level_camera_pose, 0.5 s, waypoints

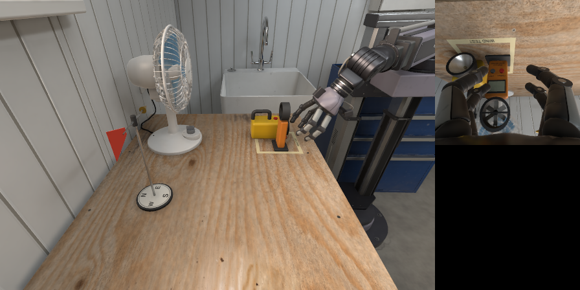R 263 364 638, -57 82 4, -7 0 -100, 65, tips 18 -41 147, 18 41 147, -18 41 147, -18 -41 147. Camera 1314, -2 55 83, 100 4 0
R566591409443582504493500400065t500500500i500500500m500500500r500500500

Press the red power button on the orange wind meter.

R566591403443582504493500400066
